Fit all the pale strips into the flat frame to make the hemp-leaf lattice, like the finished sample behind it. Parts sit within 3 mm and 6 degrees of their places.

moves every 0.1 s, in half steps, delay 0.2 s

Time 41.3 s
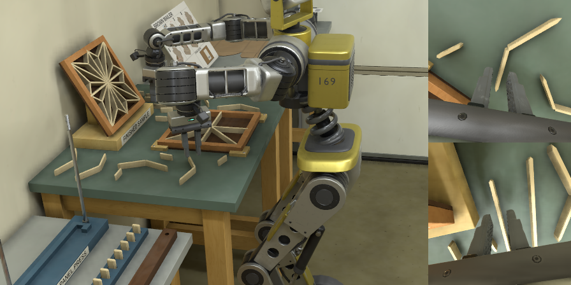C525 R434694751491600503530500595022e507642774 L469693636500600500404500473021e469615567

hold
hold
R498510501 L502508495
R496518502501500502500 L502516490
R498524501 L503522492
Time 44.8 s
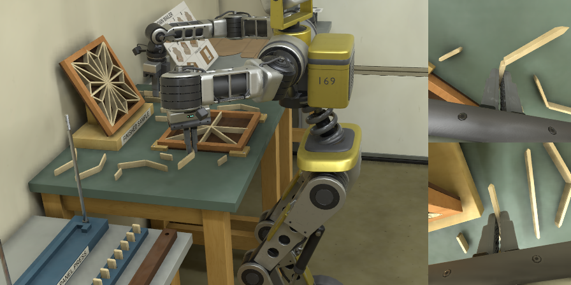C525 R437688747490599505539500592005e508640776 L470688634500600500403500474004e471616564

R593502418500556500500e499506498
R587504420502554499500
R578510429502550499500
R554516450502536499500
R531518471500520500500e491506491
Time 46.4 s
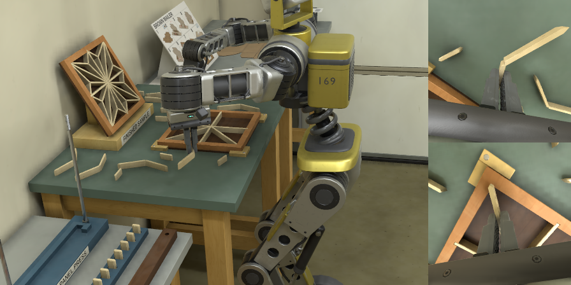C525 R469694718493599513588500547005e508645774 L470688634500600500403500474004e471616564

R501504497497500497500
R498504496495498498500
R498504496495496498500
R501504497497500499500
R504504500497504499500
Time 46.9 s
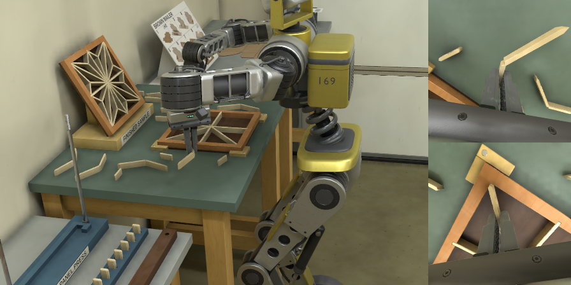C525 R469695717494599511588500548005e508646774 L470688635500600500403500474004e471616564

R503506501
R500508500500500500500
R498512501
R498514501
R498514501
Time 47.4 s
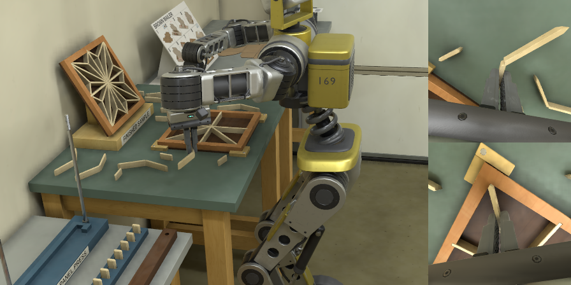C525 R470696717495599510588500547005e508647774 L470688634500600500403500474004e471616564

R500512500
hold
R500502500
hold
hold
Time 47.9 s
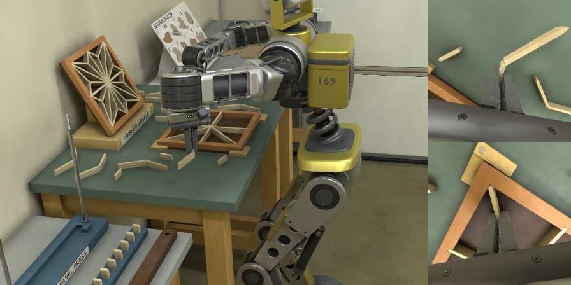C525 R469699717495599509588500547005e509648774 L470688634500600500403500474004e471616564

R500502500500500500510
R500502500500500500508
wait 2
R500486500 L503500507500496500500
R500462500 L510500522500492500500
R488448516499492498500 L521500543502486499500
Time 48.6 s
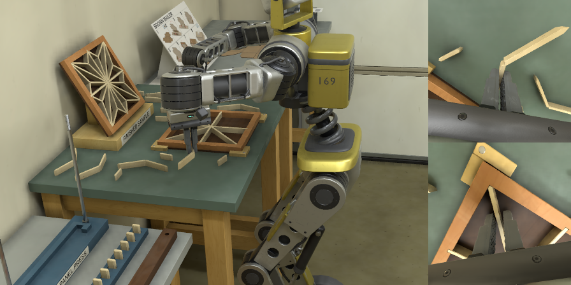C525 R469699717495599510588500547013e509648774 L470688635500600500404500474004e471616565

R464448547497480497500 L533500564502478499500e453476573
R445464573497470497509 L541500578502472499500e448474595
R437484585495464498500 L542500586503468501500e451480607
R433496591495462498500 L545500587504466500500e460486612
R431502592497460497500 L545500587504468500500e469490614
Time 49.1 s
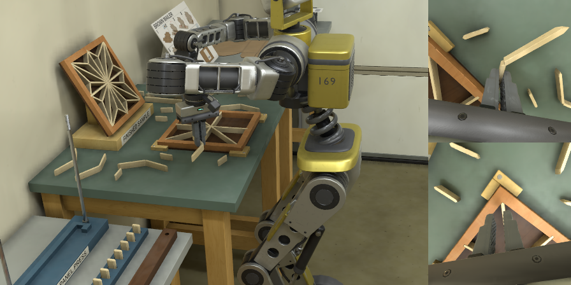C525 R462688726495600507581499559015e511642777 L476688648500600501409500459004e461612580

R433506591498460495500 L545500587504468500500e481492615
R433508591498460495500 L543502588503468501500
R436510587497462497500 L540506581502470499500
R441516580498466496500 L534510568502474499500
R454522560499474498500 L526512550503480501500
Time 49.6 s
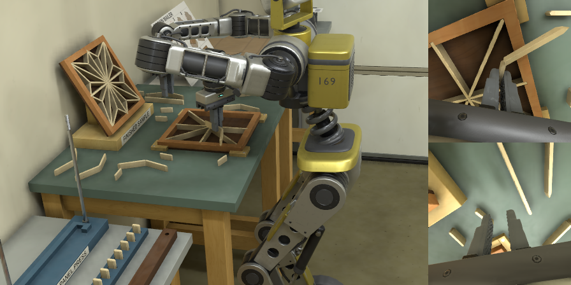C525 R442689754499600501552500586022e510639777 L490689674498600503428501431004e454609618

R473526534500484500500 L515514528503488501500
R489522514502492499500 L506514513
L502508504
hold
hold
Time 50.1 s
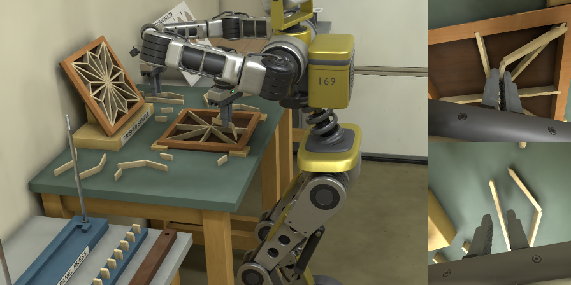C525 R434694765501600500537500593022e505640773 L495692684498600504437502422004e455611628

hold
R500510500 L499502498
R501518502 L499508498
R501524502 L499510498
R500524500501498502500 L501508497
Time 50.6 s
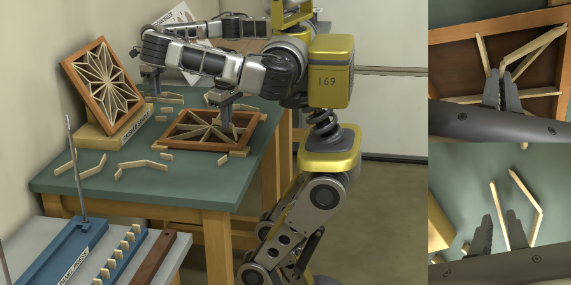C525 R434695765501600500537500593022e505640773 L495693684498600504437502422004e455612628

R499520498 L504506494
R500512500 L504504489500502500500
R500506500 L501502493497502499500
R500504500500500500478 L499504498497500497500
L499504498497498497500
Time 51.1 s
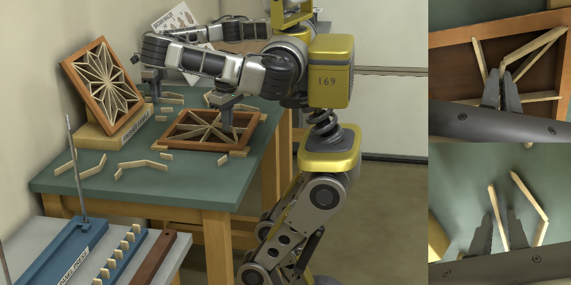C525 R434700765500600500536500593022e506642773 L495694682498600504436502423004e454613628

L497502499497496499500
L500502500497500499500
L503504501497504499500
L501506502
R500496500 L499508503500498500500
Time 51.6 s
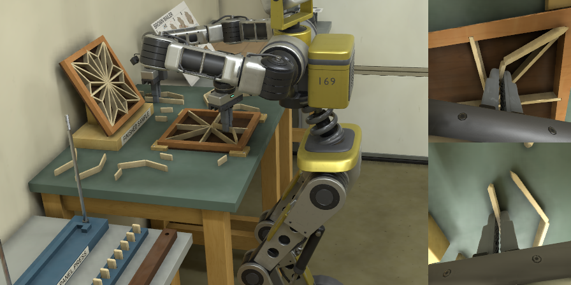C525 R434701765500600500536500593005e506643773 L495695682500600501437501423004e454614629

R500478500 L498510501
R500458500 L498512501
R500446500 L500512500
R500446500 L500512500
R500466500
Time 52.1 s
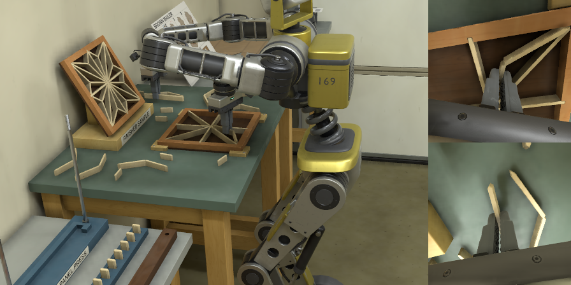C525 R434696765500600500536500593005e506641773 L495697683500600501437500422004e454615629

hold
R500500500 L500502500
R500500500
L500502500500500500510
L500502500500500500508
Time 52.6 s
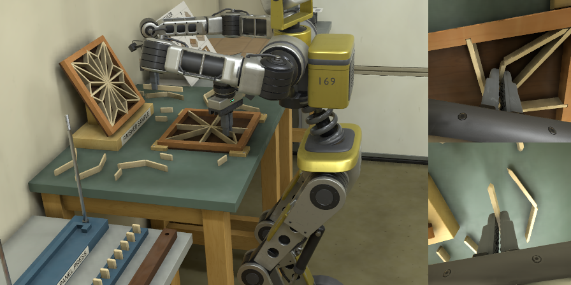C525 R434689765500600500536500593005e506637774 L495699683500600500437500422004e454616630

hold
hold
R502500499 L501496502
R510500489500496500500 L500474500
R523500477498492501500 L492452497500502500500
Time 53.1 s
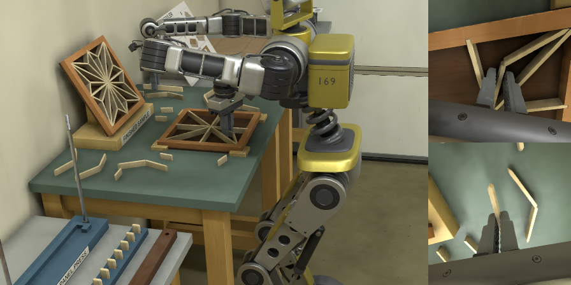C525 R434689765500600500536500593005e506637774 L495699683500600500437500422012e454616630

R535500461498486501500 L460446485498520501500
R546500447500480500500 L423454473496538500503
R554500439500476500500 L399474464494550501500e497486418
R559500435500476500500 L388492460494558501500
R561500434500476500500 L384500459495560502500
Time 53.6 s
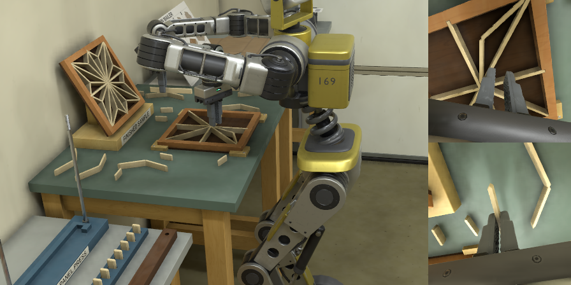C525 R444689753499600500521500598005e512639779 L480687677500600498420498440015e454610615

R561500434500476500500 L383502458493560505500
R561500434498474501500 L383504458493560505500
R561500434498474501500 L384504459495560504500
R560500432500476500500 L384504459495560504500
R560500432500476500500e497498497 L383504458496558506500e505508472
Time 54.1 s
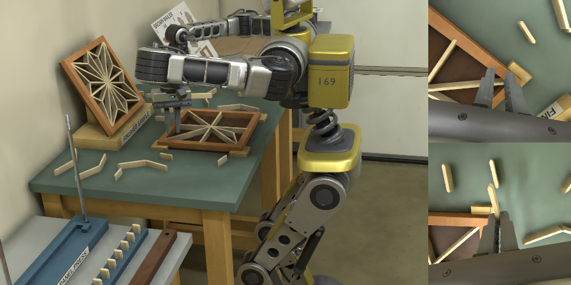C525 R460688737498600500500500600005e517640782 L452688667495600494401495486015e454613602

R561500434500474500500 L382504460497558508500
R561500434498474501500 L381502463497556508500
R560500432498476501500 L382502465498550505500
R560500432500476500500 L383500468498542505500
R561502434500474500500 L382502471500532504500
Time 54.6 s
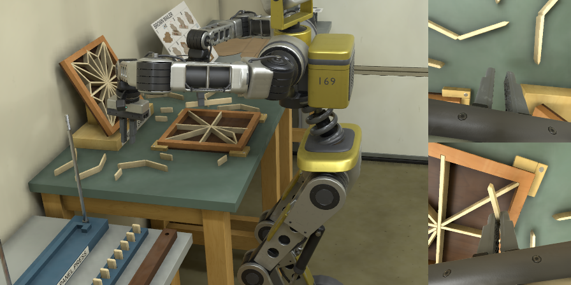C525 R476688718496600499476500597005e515641781 L419689656488599496408490538015e455617595

R558504437498476501500 L382502475500522504500
R547508449497482499500 L393506481
R537510460499486498500 L407512488501504502500
R525512472500488500500 L434518494
R512514484 L464526498
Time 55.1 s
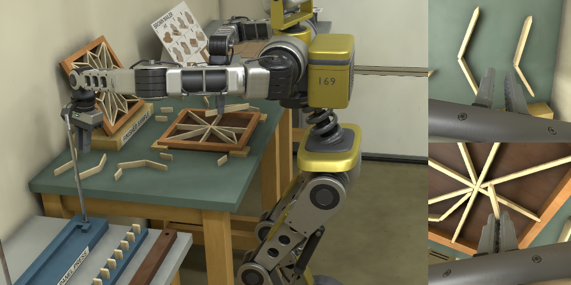C525 R491690702496600498457500590005e507643774 L388690648485599498418489556015e452624602

R508510492 L486520502
L495508502
R500500500500498500500
hold
L501500502
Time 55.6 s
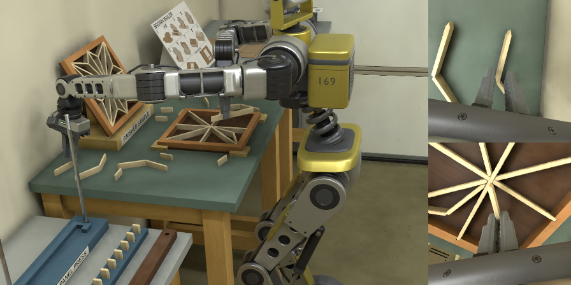C525 R494692699496600498453500588005e505646771 L381694648484599499419488557015e451629612

hold
hold
R498506501 L497508497
R497510499 L494516496
R499510498 L494522496
R502508499 L497522497
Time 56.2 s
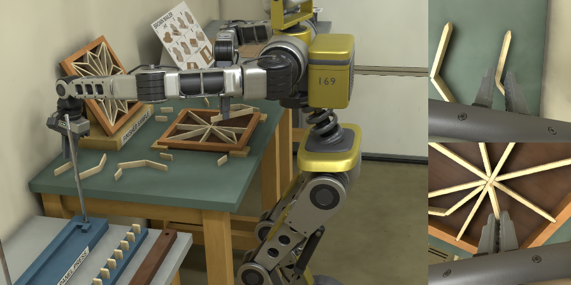C525 R493693699496600498452500588005e505646771 L380696647484599498419488557015e451631613

R505506502 L497520499
R509502505 L498514501
R506502504501500497500 L498508501
R503504501502500495500 L500504500500500500484
R501506502502502495500
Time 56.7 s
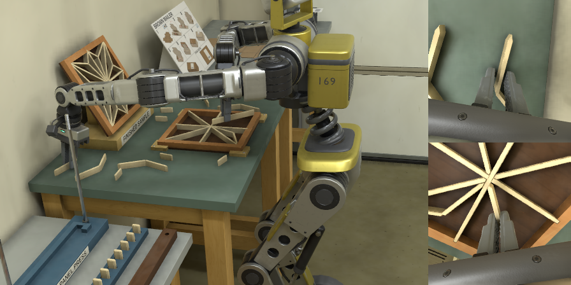C525 R495694699497600498452500588005e506647772 L380700647484599499419488557015e451633614

R499504503501504497500
R500504500502500499500 L500500500
R503504497500496500500
R501506497
R497508499500502500500 L500496500
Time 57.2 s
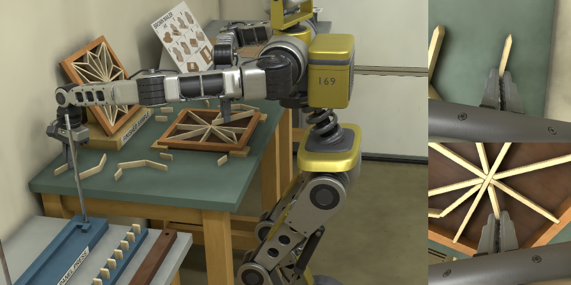C525 R495695699499600500453500588005e505647771 L380700647484599499419488557004e451633614

R497510499 L500478500
R497512499 L500458500
R498514501 L500446500
R498512501 L500446500
R500508500 L500466500
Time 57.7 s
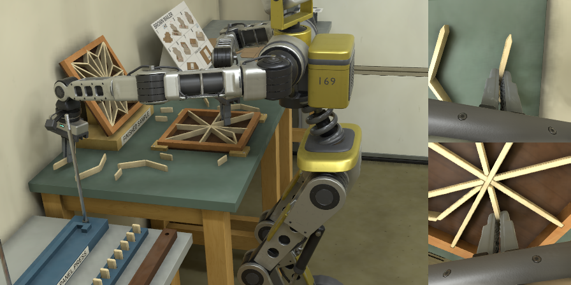C525 R494698699499600500453500588005e505648771 L380694647484599499419488557004e451631613

hold
hold
R500500500500500500500
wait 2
R500500500500500500510
R500500500500500500508
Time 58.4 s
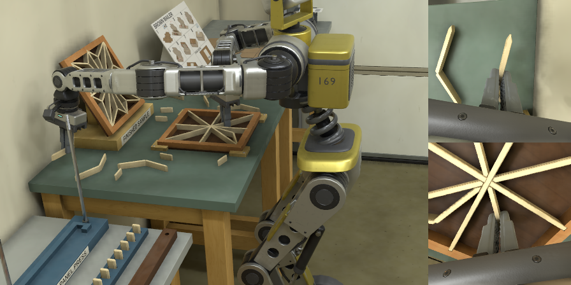C525 R494699699500600500453500588005e506649771 L380688647484599499419488557004e451627613

hold
hold
R500496500
R500474500
R501452506500502500500
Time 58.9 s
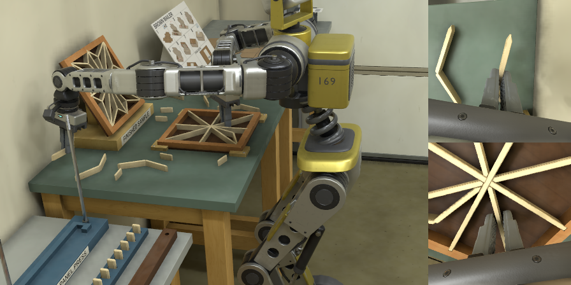C525 R494699699500600500453500588013e506649771 L380688647484599499419488557004e451627613

R506448543500512500500
R513456584500524500509e571462571
R518478610499532498500e607466584
R519498618499536498500
R520512614500536500500
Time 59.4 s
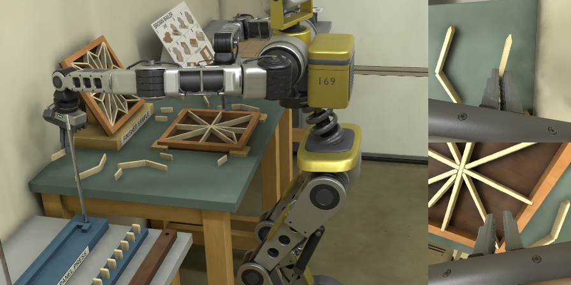C525 R496688712499600500464500593022e512643779 L380688647484599499419488557004e451627613

R517520602502530499500
R511526569502520499500
R505526537502512499500
R502516514
hold
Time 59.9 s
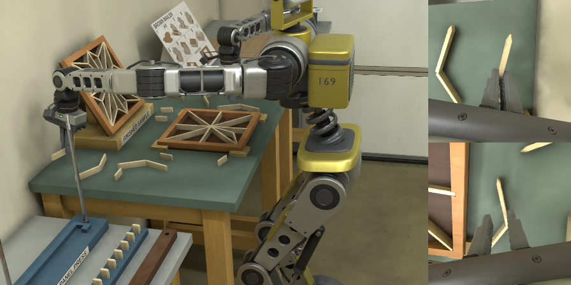C525 R500693737500600499490501599022e545639793 L380688647484599499419488557004e451627613

hold
hold
R504508500
R509516500
R509522500
R504524500
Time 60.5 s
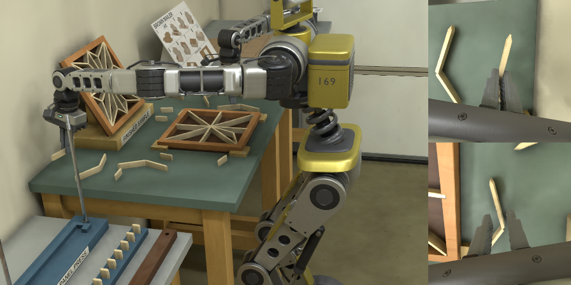C525 R501695738500600500491500600022e547639794 L380688647484599499419488557004e451627613

R500520500
R498514501
R498508501
R500504500
hold
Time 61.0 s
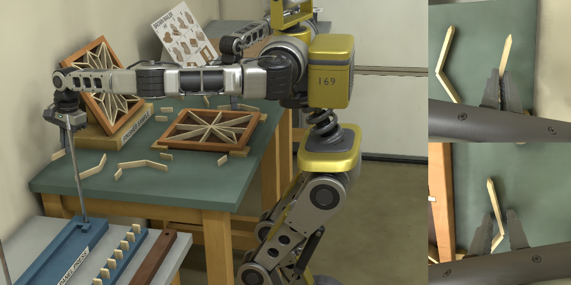C525 R502700738500600500491500600022e548641793 L380688647484599499419488557004e451627613

hold
R502500499500500500478
hold
R500500500
hold
R500496500
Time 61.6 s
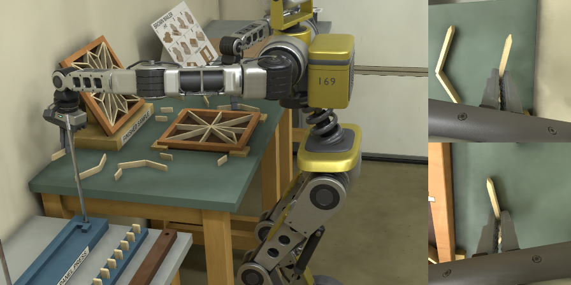C525 R502700738500600500491500600005e548641793 L380688647484599499419488557004e451627613

R500480500
R500460500
R498446501
R500446500
R500466500
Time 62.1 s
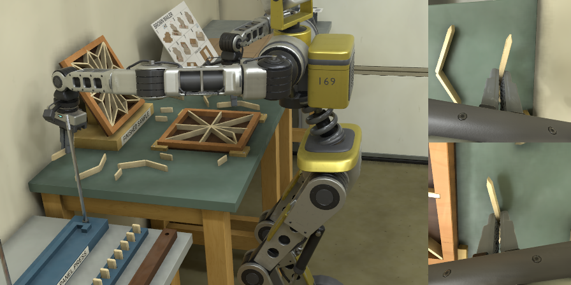C525 R502694738500600500491500600005e548639794 L380688647484599499419488557004e451627613

hold
hold
R500500500
R500500496500496500500
R492500477499482503500
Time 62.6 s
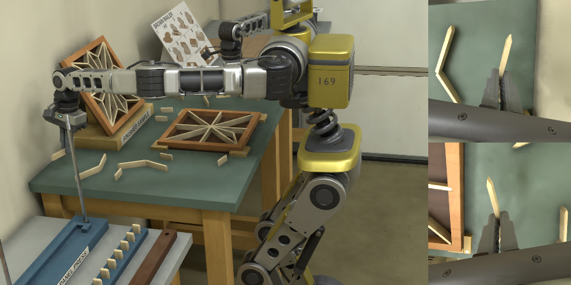C525 R502688738500600500491500600005e547637794 L380688647484599499419488557004e451627613

R483500453499466503500
R476500421501444502500e398512473
R467502396500428504500e372514454
R468506392498424505500e377516439
R470510402498432505500
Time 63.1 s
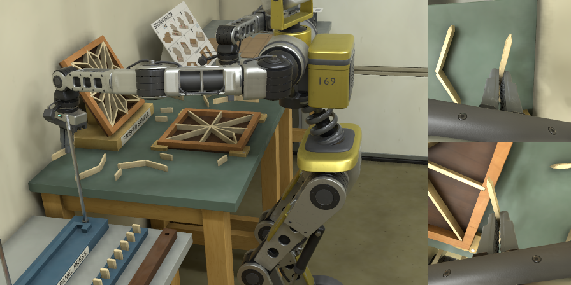C525 R498688725499600500459499591005e534639791 L380688647484599498419488557004e451627613

R481514432497452503500
R490518463499474503500
R495512485498488501500
hold
R500500500
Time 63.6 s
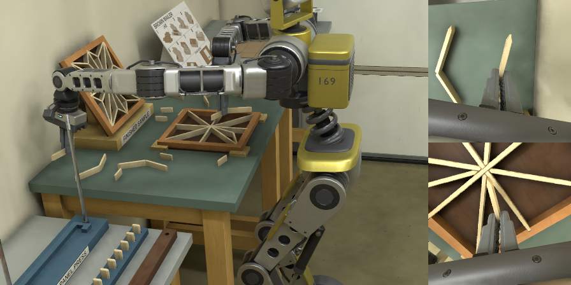C525 R492692706496600498422498563005e511644777 L380688647484599499419488557004e451627613

hold
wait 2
R500504500
R498508501503502501500
R498510501
R502508499500500500500
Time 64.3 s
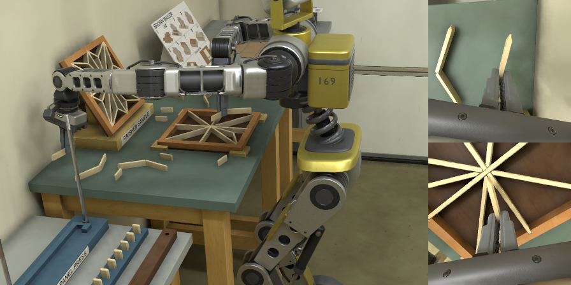C525 R492692706496600497422499563005e511644777 L380688647484599499419488557004e451627613

R507506501
R511504504500502500500
R508502503501504497500
R503504501502502495500
R501504497502496495500
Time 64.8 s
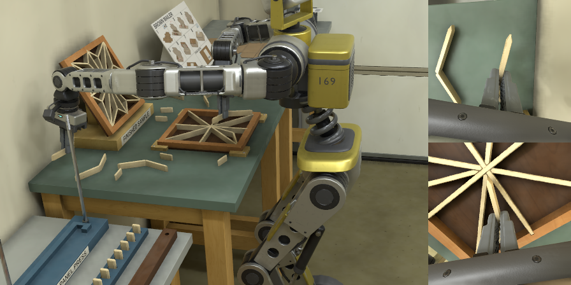C525 R493694706496600498423498564005e511645777 L380688647484599499419488557004e451627613

hold
R500502500502500499500
R499504503502504499500
R499506503
R497508499500500500500
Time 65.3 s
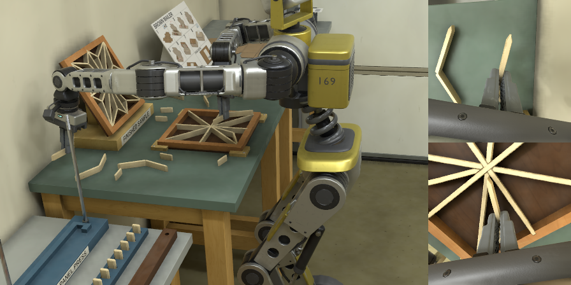C525 R493695706499600499422499563005e510646776 L380688647484599499419488557004e451627613

R497510499500498500500
R497512499
R497512499
R500512500
R500508500
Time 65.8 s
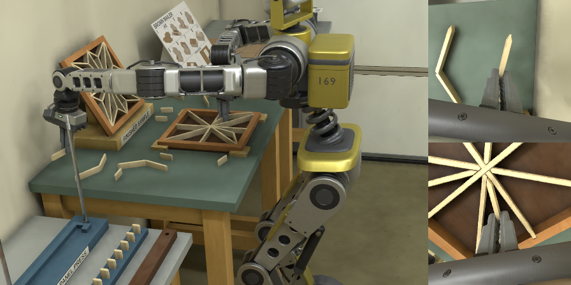C525 R493697706499600500423499563005e510647776 L380688647484599499419488557004e451627613

hold
R500502500500500500500
hold
R500502500500500500510
R500502500500500500508
hold
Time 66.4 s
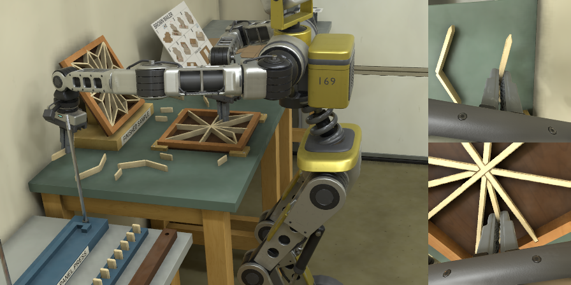C525 R493699706500600500423500563005e510647776 L380688647484599499419488557004e451627613

hold
R500496500 L504498498500502500500
R500474500 L523500497497514499500
R496450506500496500500 L548500494495530498500
R479448531500478500500 L577500501494540496500e512472427
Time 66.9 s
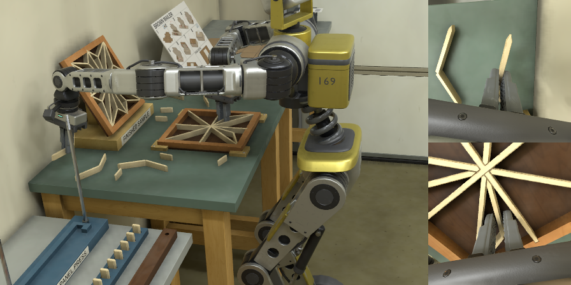C525 R493699706500600500423500563013e510648776 L380688647484599499419488557004e451627612

R459458562500460500509 L596498510494542496500e515470430
R446472585500446500500 L609500524494540496500e515474445
R434488599500436500500 L614500535494536496500
R430500605500430500500 L615500543494532496500
R430504605500428500500 L615500548494528496500
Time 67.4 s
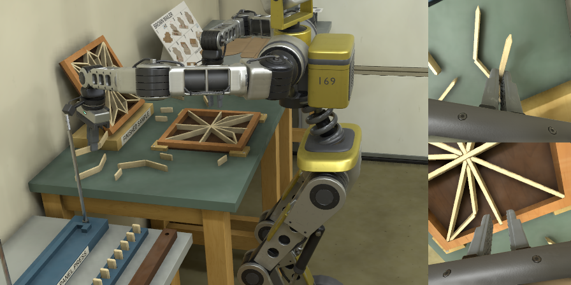C525 R483687721500600500406500535022e520639784 L404688650485599498446493584004e455619593

R430504605501428502500 L614500550495526498500
R429504606501428502500 L612500551497526497500
R429504608503428501500 L613500553497526497500
R430506605503428501500 L610502552496526500500e493484543
R432510600501430502500 L607506549496524500500e492486556
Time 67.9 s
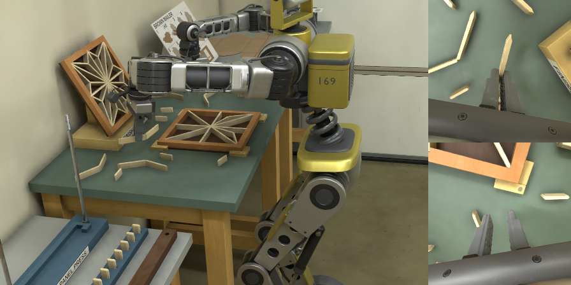C525 R466688747500600499403500476022e526637788 L432688661486599497467498594004e455617594

R436516594501436502500 L598510544496522500500
R452524569503452501500 L574514533497518499500
R473528538502472499500 L544518520499510498500
R489520514502486499500 L519516509
R495510504 L506508504500502500500
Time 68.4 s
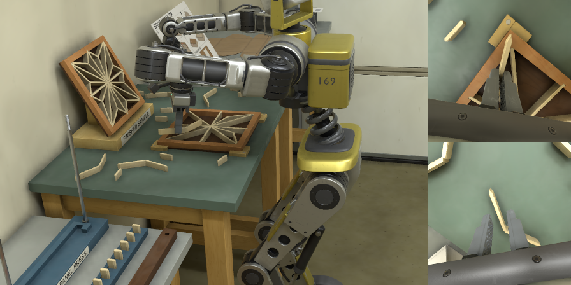C525 R450691772500600499432499426022e521637785 L459690673485599496488502599004e453614608

hold
hold
R496508500 L499504498
R493516503 L498508496
R495522502 L499510498
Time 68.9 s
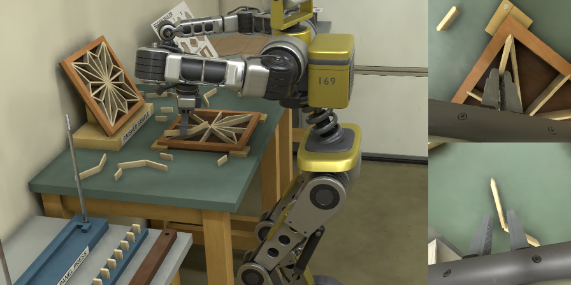C525 R448694775500600500437500422022e519638784 L462692675486599497490502599004e452616610

R498522501 L500508500
R500520500 L504504505500498500500
R500514500 L508502508500496500500
R500508500 L506502504501498497500
R499504498501502502478 L501504502503500497500
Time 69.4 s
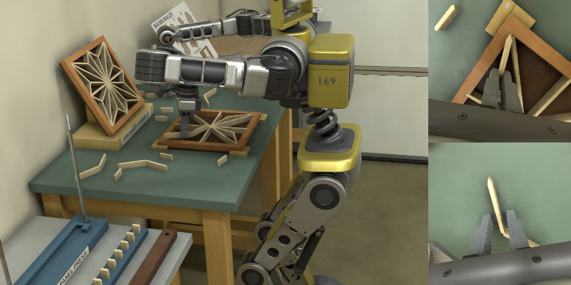C525 R447699775500600500437500422022e518640783 L462694675486599497489502599004e452617611

L499504503503502497500
R500500500500500500500 L497504503501504497500
L500502500501500497500
L501504497502496499500
L499506498
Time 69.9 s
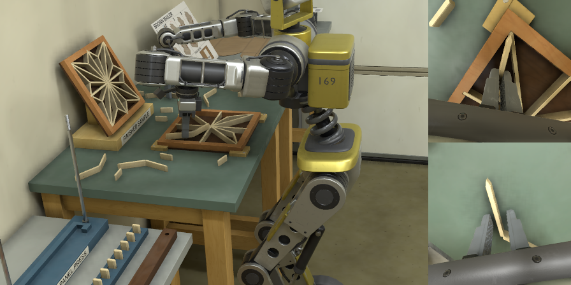C525 R447701775500600500436500423022e519641783 L463695675488599498490501599004e452618610

R498496501 L497508499500500500500
R498478501 L497510499
R500458500 L497512499
R502446499 L497514499500500500500
R500448500 L499514498
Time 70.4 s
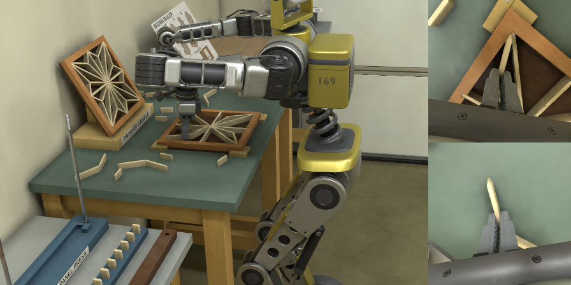C525 R447699775500600500437500423005e518640783 L462697675489599498489500599004e452619610

R500466500
hold
hold
hold
hold
